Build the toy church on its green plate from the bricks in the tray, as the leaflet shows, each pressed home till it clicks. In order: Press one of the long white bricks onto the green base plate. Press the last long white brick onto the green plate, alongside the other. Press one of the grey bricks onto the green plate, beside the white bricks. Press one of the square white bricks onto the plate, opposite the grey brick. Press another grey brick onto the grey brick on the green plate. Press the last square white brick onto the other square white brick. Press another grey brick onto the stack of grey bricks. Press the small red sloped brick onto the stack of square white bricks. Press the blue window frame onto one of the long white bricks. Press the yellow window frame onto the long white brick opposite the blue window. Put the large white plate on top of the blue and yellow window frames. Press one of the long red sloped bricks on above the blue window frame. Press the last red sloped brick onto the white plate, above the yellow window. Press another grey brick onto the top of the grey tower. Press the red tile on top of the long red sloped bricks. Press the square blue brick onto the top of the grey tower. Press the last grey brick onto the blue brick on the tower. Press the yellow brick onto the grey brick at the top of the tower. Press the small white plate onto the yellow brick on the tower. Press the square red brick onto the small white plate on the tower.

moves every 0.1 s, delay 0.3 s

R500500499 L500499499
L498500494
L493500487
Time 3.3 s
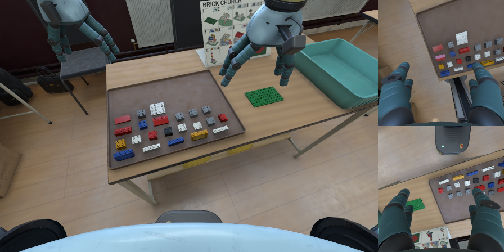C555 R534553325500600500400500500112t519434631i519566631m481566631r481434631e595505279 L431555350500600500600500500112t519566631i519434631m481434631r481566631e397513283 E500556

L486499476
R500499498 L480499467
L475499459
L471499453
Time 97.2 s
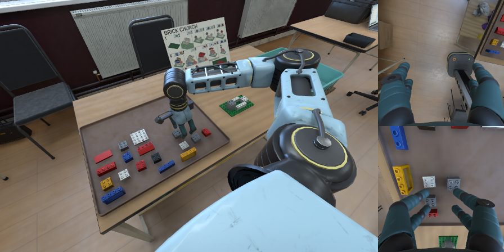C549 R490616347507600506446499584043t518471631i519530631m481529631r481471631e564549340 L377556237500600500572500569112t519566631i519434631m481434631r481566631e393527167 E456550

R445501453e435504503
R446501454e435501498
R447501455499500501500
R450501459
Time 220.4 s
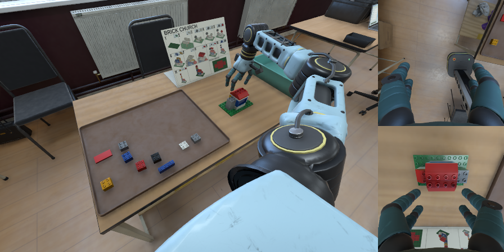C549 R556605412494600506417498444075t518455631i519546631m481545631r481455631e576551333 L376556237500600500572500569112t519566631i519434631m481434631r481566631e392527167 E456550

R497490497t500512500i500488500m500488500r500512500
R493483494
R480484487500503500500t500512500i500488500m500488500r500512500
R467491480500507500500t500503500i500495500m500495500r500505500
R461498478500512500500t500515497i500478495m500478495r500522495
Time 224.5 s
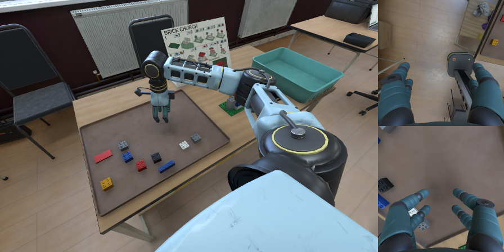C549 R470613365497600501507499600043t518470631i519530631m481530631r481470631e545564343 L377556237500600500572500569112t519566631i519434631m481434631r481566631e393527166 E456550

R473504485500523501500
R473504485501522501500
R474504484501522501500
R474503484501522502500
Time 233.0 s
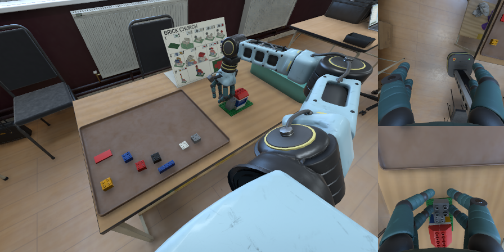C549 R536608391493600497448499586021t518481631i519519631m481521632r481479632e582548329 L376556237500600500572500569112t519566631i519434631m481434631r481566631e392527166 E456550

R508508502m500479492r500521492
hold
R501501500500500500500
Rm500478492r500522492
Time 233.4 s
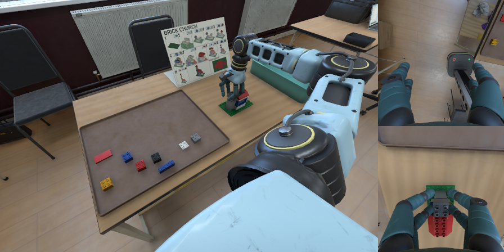C549 R545610395494600497444499583021t518481631i519519631m481521632r481479632e583547328 L376556237500600500572500569112t519566631i519434631m481434631r481566631e392527166 E456550

R500499499m500478491r500522491
hold
R500499499m500477491r500523491
R502501499500501501500
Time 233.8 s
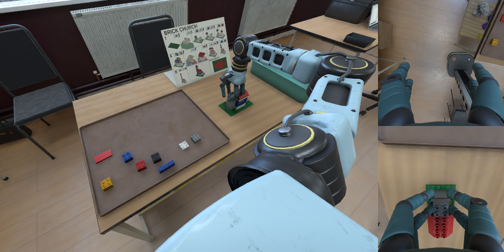C549 R546611395494600497444499583021t518481631i519519631m481521632r481479632e583547328 L376556237500600500572500569112t519566631i519434631m481434631r481566631e392527166 E456550

R502502500
R502502499m500476490r500524490
R501502499
R500502499
R500502499
Rm500475490r500525490
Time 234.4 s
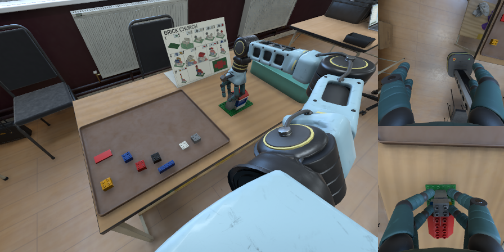C549 R546612395493600497444499583021t518481631i519519631m481521632r481479632e583547328 L376556237500600500572500569112t519566631i519434631m481434631r481566631e392527166 E456550

hold
Rm500475489r500525489
Rm500474489r500526489
hold
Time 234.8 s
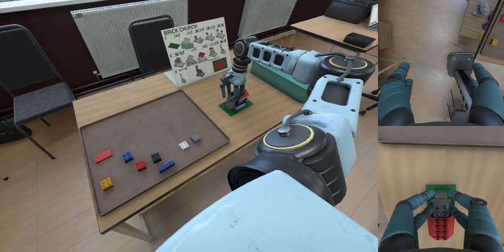C549 R546612395494600497444499583021t518481631i519519631m481521631r481479632e583547328 L376556237500600500572500569112t519566631i519434631m481434631r481566631e392527167 E456550

hold
R500502499
R500504499m500473488r500527488
R500506499
R501507499499500500500
R501508499
R501509500m500472488r500528488
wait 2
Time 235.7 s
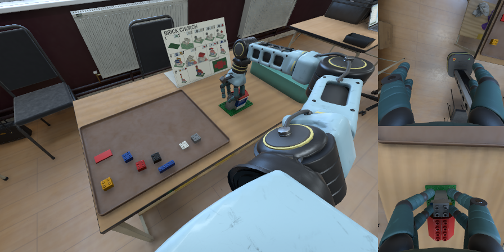C549 R546613396494600497444499583021t518481631i519519631m481521631r481479631e582547329 L376556237500600500572500569112t519566631i519434631m481434631r481566631e393527167 E456550

Rm500471487
hold
Rr500529488
Rm500470487r500529487
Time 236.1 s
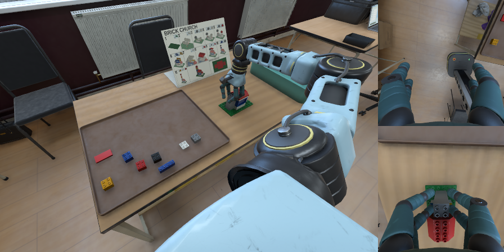C549 R546614396494600497444499583021t518481631i519519631m481521631r481480631e582548329 L376557237500600500572500569112t519566631i519434631m481434631r481566631e393527167 E456550

R501506499
R501504499
R501502499
R500501499m500469486r500530487
R500501499
hold
Rm500468486
Rr500531486
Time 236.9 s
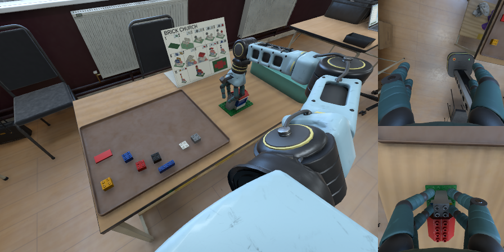C549 R546613395494600497444499583021t518481631i519519631m481521631r481480631e582548329 L376556237500600500572500569112t519566631i519434631m481434631r481566631e393527167 E456550

Rm500468485
hold
Ri500501500m500499500r500501500
Rt500493502i500507502m500505502r500495502
Rt500478504i500522504m500520504r500480504
Rt500463502i500537502m500534502r500465502
Rt500463498i500540498m500539498r500461498
Rt500474496i500529496
hold
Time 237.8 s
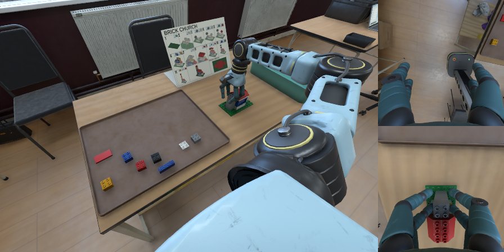C549 R546614395494600496444500583048t518467635i519531634m481532635r481469635e582548329 L376556237500600500572500569112t519566631i519434631m481434631r481566631e392527166 E456550

hold
Rr500497499
R500498499t500505500i500495500m500495499r500504499
R496493497t500512500i500489500m500489500r500511500
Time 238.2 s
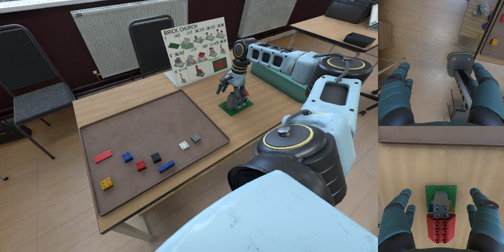C549 R546614395494600496444500583112t518435631i519564632m481564632r481436632e582548329 L376556237500600500572500569112t519566631i519434631m481434631r481566631e392527167 E456550

R489489493i500489500
R475491486t500510499i500490499m500490499r500510499
R461496479t500511499i500490499m500490499r500510499
R449501473t500511495i500489498m500490499r500510499
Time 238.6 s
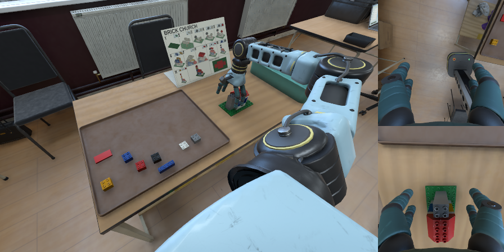C549 R545613395494600496444500583099t518443632i519558632m481558632r481442632e582548328 L376556237500600500572500569112t519566631i519434631m481434631r481566631e392527166 E456550

R442503470501500499500t500513488i500488491m500489492r500512492
R439504468t500517483i500485486m500487487r500513487
R438503467t500514485i500484483m500484483r500516483
R438503467500499500500t500510490i500487487m500487486r500513486
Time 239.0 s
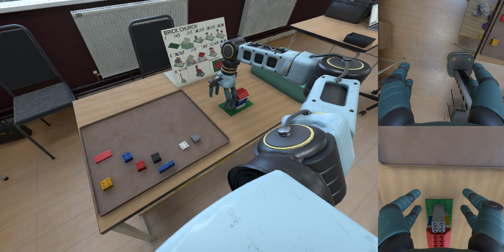C549 R532612388494600497444500583073t518457628i519546630m481547631r481453631e582548329 L376556237500600500572500569112t519566631i519434631m481434631r481566631e392527167 E456550

R438503467500499500500t500503496i500492491m500491490r500509490e472518517
R438504468t500501498i500497496m500496495r500504495
R439504468501500500500m500498497r500502497
R439504467501500499500t500503498i500497499m500496499r500504499
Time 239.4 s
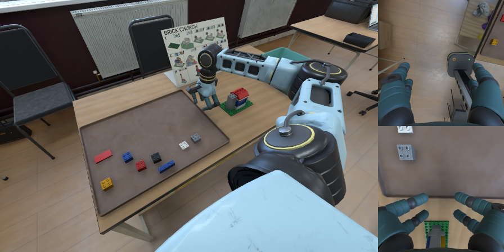C549 R511613378496600497444500583038t518473611i519528614m481529614r481471614e576553333 L376556237500600500572500569112t519566631i519434631m481434631r481566631e393527167 E456550

R439503467t501500500i500500499m500499499r500500499
R438503467t500500501
R438504468500499500500t500499501r500499500
R438504468501499500500m500501500
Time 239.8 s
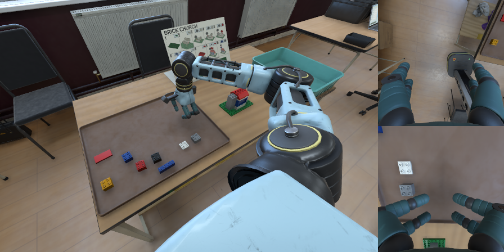C549 R490614367497600498444500583034t519475609i519525611m481525610r481475610e565560339 L377556237500600500572500569112t519566631i519434631m481434631r481566631e393527167 E456550

R439504468e443512503
R439503467501500499500e440507500
R439503467e439507495
R439503468e438505491
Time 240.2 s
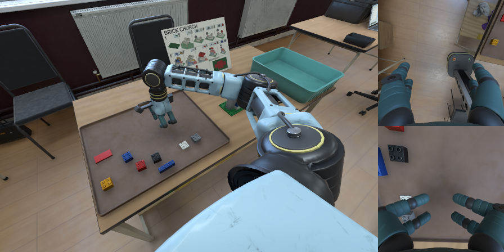C549 R468616356498600498443500583035t519474610i519526610m481526610r481474610e547567342 L377556237500600500572500569112t519566631i519434631m481434631r481566631e393527166 E456550

R439503468501499500500
R439504468
R439504468501499500500
R441504468
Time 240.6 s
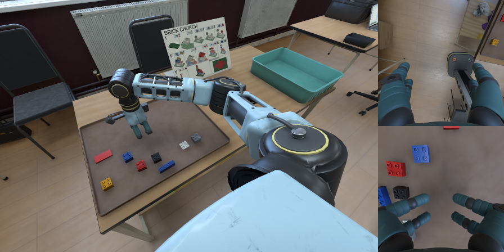C549 R447617346500600499444501583035t519474610i519526610m481526610r481474610e526569342 L377556237500600500572500569112t519566631i519434631m481434631r481566631e393527166 E456550

R443505470
R451509474501500501500
R462515480
R476520487
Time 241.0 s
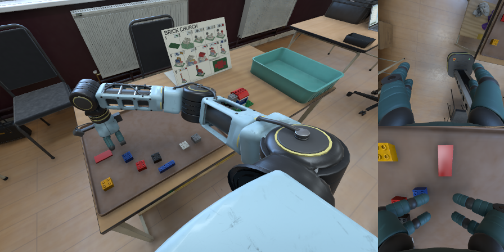C549 R426619335501600499443501582035t519474610i519526610m481526610r481474610e505569334 L377556237500600500572500569112t519566631i519434631m481434631r481566631e393527166 E456550

R488520494
R496514498
hold
hold
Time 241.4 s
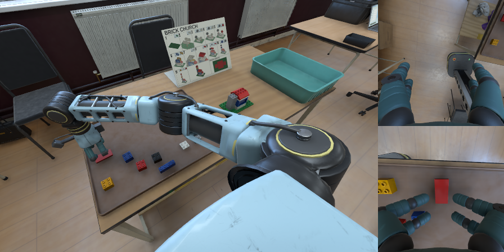C549 R414624329501600500443501582035t519474610i519526610m481526610r481474610e490568323 L377556237500600500572500569112t519566631i519434631m481434631r481566631e393527167 E456550

R502501501
hold
hold
hold
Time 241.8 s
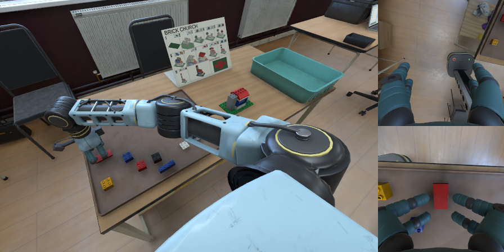C549 R413627328500600500443500582035t519474610i519526610m481526610r481474610e489569321 L377556237500600500572500569112t519566631i519434631m481434631r481566631e393527167 E456550

R502506499
R502512499
R502516499
R502516500
R502514499
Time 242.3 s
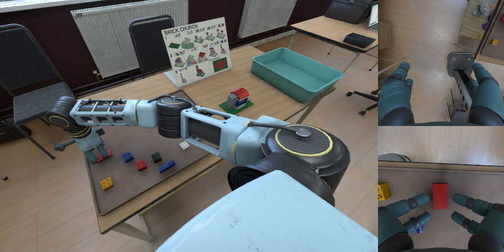C549 R413627328500600500443500582035t519474610i519526610m481526610r481474610e489569321 L377556237500600500572500569112t519566631i519434631m481434631r481566631e393527167 E456550

R502511500
hold
R502502500
hold
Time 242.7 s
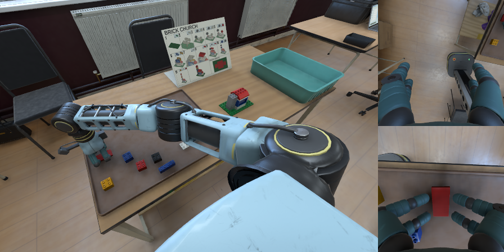C549 R413633328500600500443500582035t519474610i519526610m481526610r481474610e489571320 L377556237500600500572500569112t519566631i519434631m481434631r481566631e393527167 E456550

hold
Rt500503499i500496499m500496499r500504499
hold
Rt500503499
Rt500506499i500495499m500495499r500506499
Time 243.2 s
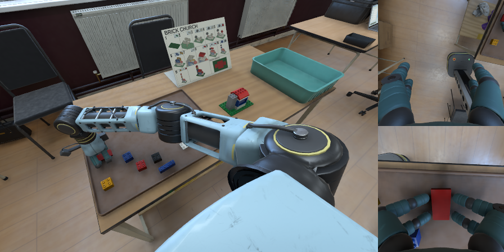C549 R413635328500600500443500582035t519474610i519526610m481526610r481474610e489572320 L377556237500600500572500569112t519566631i519434631m481434631r481566631e393527167 E456550

Ri500495500m500495500
Rt500505500i500495500m500495500r500505500
Rt500501500i500499500m500499500r500501500
Rt500502499i500496498m500497498r500504498
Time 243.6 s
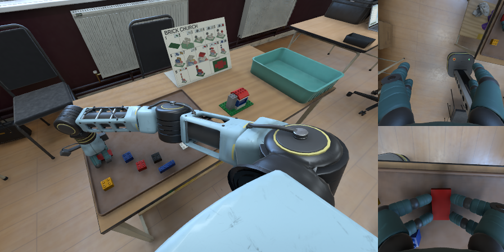C549 R413635328500600500443500582025t519480609i519521609m481521609r481479609e489572320 L377556237500600500572500569112t519566631i519434631m481434631r481566631e393527167 E456550

Rt500503498i500495497m500495497r500505497
R501497500t500504498i500494497m500494497r500506497
R501494500t500505497i500493496m500493496r500507496
R501490500
R502488500
R502486500
